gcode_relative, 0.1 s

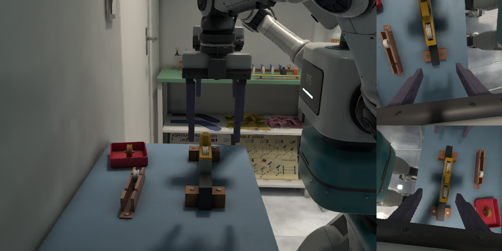R 358 -69 985, -1 41 -91, 100 5 1, 80. L 359 145 941, 0 0 -100, -100 -5 0, 80. Camera 354 884 1188, 7 -95 -29, -100 -8 1

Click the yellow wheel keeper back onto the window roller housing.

T1 G91 G1 X-0.8 Y-2.0 Z0.9
